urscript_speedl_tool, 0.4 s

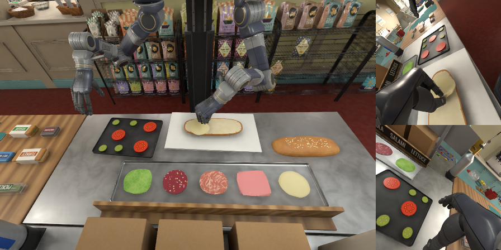R -413 461 562, 0 100 0, -14 0 -99, 96, tips 15 -12 123, 21 106 124, 4 106 125, -13 107 122, -28 104 102. L 41 560 526, 0 100 0, 98 0 20, 0, tips 15 -35 126, 17 -50 125, 6 -45 63, -10 -43 56, -22 -41 51. Base. Camera 617, -4 74 67, 100 5 0

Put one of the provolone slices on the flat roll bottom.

speedl(in_tool([0.000, 0.000, 0.000, 0.00, 0.00, 0.00]), a=5) # right
rq_move(0) # right
set_thumb([0.000, 0.000, 0.000]) # right
set_index([0.000, 0.000, 0.000]) # right
set_middle([0.000, 0.000, 0.000]) # right
set_ring([0.000, 0.000, 0.000]) # right
set_little([0.000, 0.000, 0.000]) # right
speedl(in_tool([0.000, -0.018, 0.010, 0.00, 0.00, 0.00]), a=5) # left
rq_move(255) # left
set_thumb([0.000, 0.000, 0.000]) # left
set_index([0.000, 0.000, 0.000]) # left
set_middle([0.000, 0.000, 0.000]) # left
set_ring([0.000, 0.000, 0.000]) # left
set_little([0.000, 0.000, 0.000]) # left
set_base([0.000, 0.000, 0.000])
